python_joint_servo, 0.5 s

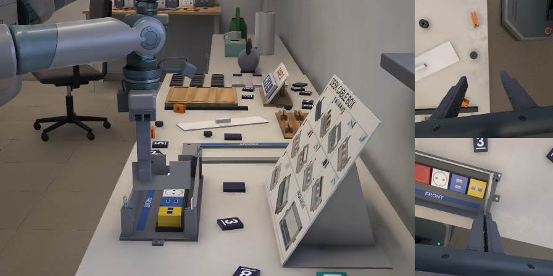R joints 98 73 -94 105 -86 92 25, 530 -492 129, 0 1 -100, 11 -99 -1, 3. L joints 124 65 -115 130 -76 86 -23, 444 337 178, 0 0 -100, -99 -11 0, 70. Torso joints 596. Base. Camera 672 -1632 533, -2 96 -28, 100 2 0
right.servo_j([1.713, 1.280, -1.644, 1.829, -1.509, 1.614, 0.441])
right.gripper.move(0.003)
left.servo_j([2.159, 1.139, -2.014, 2.261, -1.327, 1.495, -0.403])
left.gripper.move(0.070)
torso.move(0.596)
base.move(0.000, 0.000, 0.000)

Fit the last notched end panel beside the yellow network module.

right.servo_j([1.711, 1.309, -1.706, 1.835, -1.536, 1.556, 0.525])
right.gripper.move(0.000)
left.servo_j([2.160, 1.138, -2.014, 2.262, -1.326, 1.496, -0.402])
